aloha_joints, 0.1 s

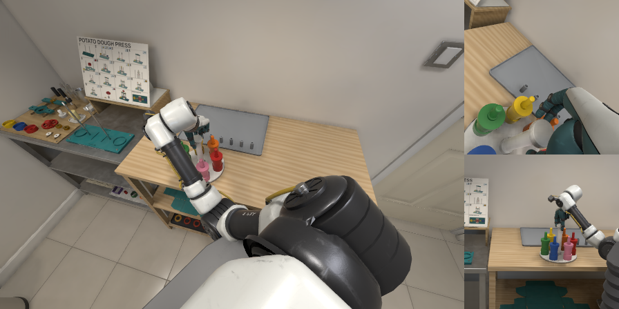R joints 27 -4 107 -34 -105 34, 483 -287 171, 0 0 -100, 63 -77 0, 47, tips 14 14 124, 24 77 125, 6 76 125, -10 41 58, -22 41 52. Torso joints 400. Base. Head -44 50. Camera 53 -56 648, 45 -45 -77, -70 -72 1
[0.470, -0.078, 1.871, -0.587, -1.837, 0.599, 0.49, 0.014, 0.014, 0.124, 0.024, 0.077, 0.125, 0.006, 0.076, 0.125, -0.010, 0.041, 0.058, -0.022, 0.041, 0.052, 0.400, 0.000, 0.000, 0.000, -0.771, 0.868]

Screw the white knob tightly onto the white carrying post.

[0.407, 0.068, 2.023, -0.186, -1.817, 0.303, 0.49, 0.015, 0.016, 0.124, 0.024, 0.078, 0.126, 0.007, 0.078, 0.125, -0.010, 0.040, 0.065, -0.021, 0.039, 0.057, 0.400, 0.000, 0.000, -0.001, -0.770, 0.867]
